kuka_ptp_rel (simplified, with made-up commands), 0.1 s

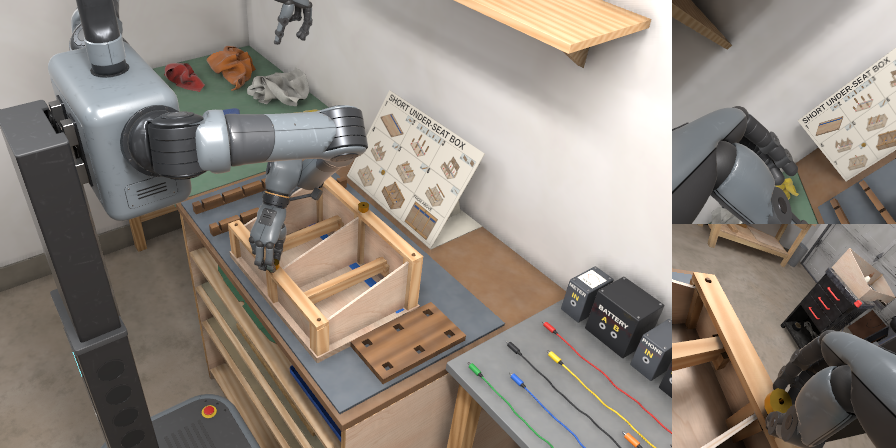R joints 83 32 -118 95 -70 73 34, 305 -100 145, 0 -1 -100, -83 -55 1, 19, tips 17 29 123, 25 66 124, 6 63 124, -13 41 57. L joints 121 89 -117 97 -82 52 -149, 600 277 510, 0 -1 -100, -100 -2 0, 54, tips 17 13 122, 24 -58 126, 6 -57 124, -12 -33 68. Torso joints 880. Base. Camera -204 -1165 1196, 42 66 -62, 84 -54 1

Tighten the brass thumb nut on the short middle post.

R: PTP_REL {A1 -1.87, A2 3.47, A3 0.84, A4 0.41, A5 2.98, A6 -3.18, A7 5.28}
R: GRIP(4.2)
L: PTP_REL {A1 0.00, A2 0.05, A3 0.00, A4 0.01, A5 0.01, A6 -0.01, A7 -0.04}
L: GRIP(54.1)
